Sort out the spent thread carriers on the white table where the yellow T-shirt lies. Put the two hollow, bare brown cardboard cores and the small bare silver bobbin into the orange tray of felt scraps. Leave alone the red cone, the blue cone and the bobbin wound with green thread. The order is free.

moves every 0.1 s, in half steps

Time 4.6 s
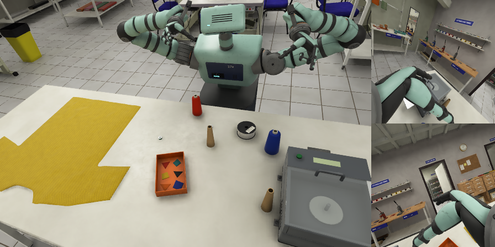C542 R489580444551527419423473442081t513490603i518589604m503590605e422596524 L578597412433541438429489570061t513511603i513411604m505463562e654608473

L496566463513522491500e512554463
L475574469513528489500e505554454
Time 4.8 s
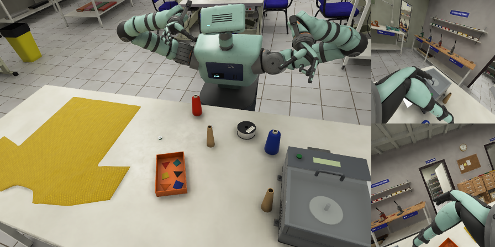C542 R489580444551527419423473442081t513490603i518589604m503590605e422596524 L576605408429546447436487576061t513511603i513411604m505463562e655614469

L450578478511534487500e492552443
L425580490510542485500e481546437
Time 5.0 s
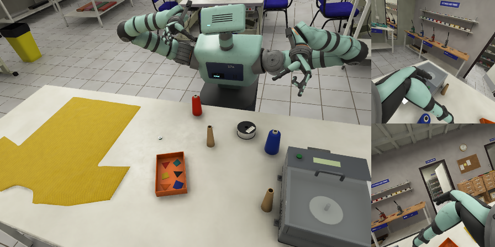C542 R490580444551527419423473442081t513490603i518589604m503590605e422596524 L569614406425552460447487584061t513511603i513411604m505463562e654620463

L405582503508548481500e468540430
L391578522504552478500e454530426
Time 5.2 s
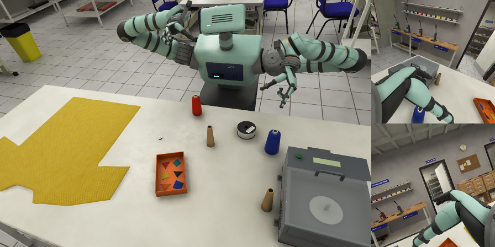C542 R489580444551528419423473442081t513490603i518589604m503590605e422596524 L558624407423559476463489592061t513511603i513411604m505463562e651624455

L383574539501556476500e443518429
Re498500500 L383570555497558472500e437504435
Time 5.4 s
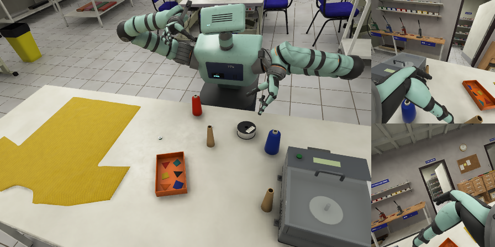C542 R489580444551527419423473442081t513490603i518589604m503590605e422595524 L544633413426567493483492598061t513511603i513411604m505463562e645626447

L390568568493558469500e432490440
L403568574491556469500e431484448
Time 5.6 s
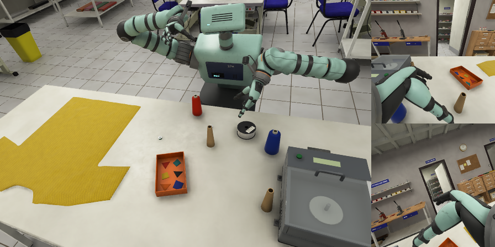C542 R489580444551527419423473442081t513490603i518589604m503590605e422595525 L533641421435575506504496600061t513511603i513411604m505463562e637625441

Re500504496 L419562574489552469500e432474460
L438558572489548471500e433470468
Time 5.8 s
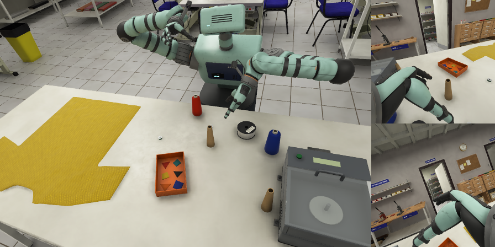C542 R489580444551527419423473442081t513490603i518589604m503590605e422596524 L524649429446583514523499597061t513511603i513411604m505463562e629622436

L456552566487542472500e442466479
Re498504496 L472548555489536475500e449468486
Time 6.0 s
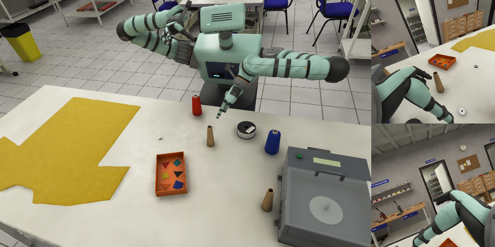C542 R489580444551527419423473442081t513490603i518589604m503590605e422595525 L520655436458589517538501593061t513511603i513411604m505463562e622618434

L483540544491528477500e457472491
L490532531492522481500e462478496
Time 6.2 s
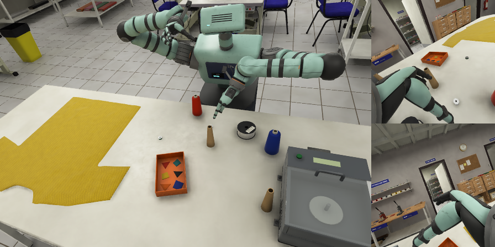C542 R489580444551527419423473442081t513490603i518589604m503590605e422596524 L519660441467593517547500588061t513511603i513411604m505463562e617614433

L494520519493516487500e476480499
L498510514495510493500e486492498
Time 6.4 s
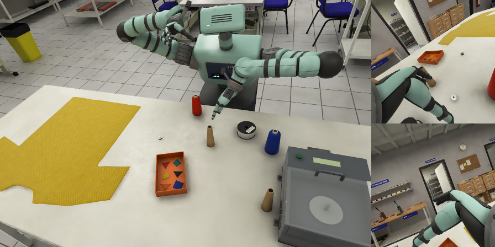C542 R489580444551527419423473442081t513490603i518589604m503590605e422596524 L519662442472595517552500586061t513511603i513411604m505463562e614612433

L501502508e494498499
L502498502500500498500e500500498
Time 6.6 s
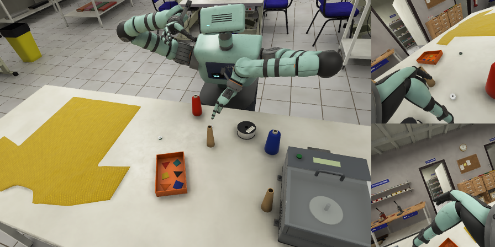C542 R489580444551527419423473442081t513490603i518589604m503590605e422595524 L519662443473595516553500585061t513511603i513411604m505463562e614611433

hold
hold
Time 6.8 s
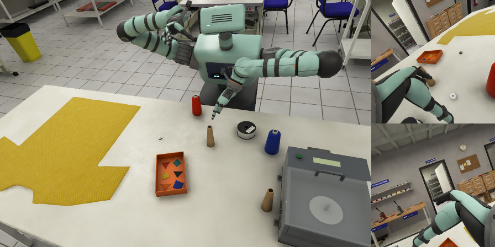C542 R489580444551527419423473442081t513490603i518589604m503590605e422596524 L519662442473595517553500585061t513511603i513411604m505463562e614611433

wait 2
L502496502
L502494504
